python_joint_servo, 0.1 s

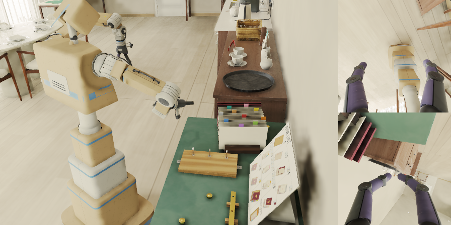R joints 48 68 -109 115 50 -38 -48, 459 -379 160, 92 1 -39, -14 94 -31, 13, tips 0 -15 146, 0 14 147. L joints 116 8 -103 89 -82 25 -100, 395 111 304, 0 0 -100, 0 -100 0, 126, tips 0 75 146, 0 -74 147. Torso joints 585. Base. Camera -790 -1430 1007, 62 61 -48, 68 -73 -6
right.servo_j([0.835, 1.185, -1.906, 2.001, 0.881, -0.655, -0.841])
right.gripper.move(0.013)
right.move_thumb(0.000, -0.015, 0.146)
right.move_index(0.000, 0.014, 0.147)
left.servo_j([2.022, 0.138, -1.795, 1.545, -1.424, 0.442, -1.751])
left.gripper.move(0.126)
left.move_thumb(0.000, 0.075, 0.146)
left.move_index(0.000, -0.074, 0.147)
torso.move(0.585)
base.move(0.000, 0.000, 0.000)

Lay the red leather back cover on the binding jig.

right.servo_j([0.855, 1.106, -1.819, 1.967, 0.940, -0.885, -0.803])
left.servo_j([2.022, 0.138, -1.794, 1.546, -1.424, 0.443, -1.751])
